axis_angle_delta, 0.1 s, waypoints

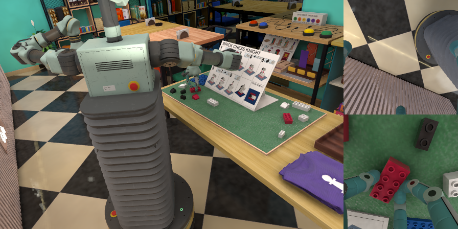R 413 -336 32, -1 1 -100, 96 28 0, 18, tips 0 -40 146, 5 2 147, -5 2 147. L 343 294 252, 0 0 -100, 0 -100 0, 142, tips 0 82 147, 71 -41 147, -71 -41 147. Base. Camera -985 -262 702, 85 5 -52, 0 -100 -10

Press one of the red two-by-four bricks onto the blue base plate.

right position: 0.4 0.0 1.9; gripper: 3.3; thumb: 0.0 2.8 -1.0; index: -3.1 -1.7 -2.9; middle: 3.2 -1.7 -2.9
left position: 0.0 0.0 0.0; rotation: -0.16 -0.98 -0.06 0.1
base: 0.0 0.0 0.0
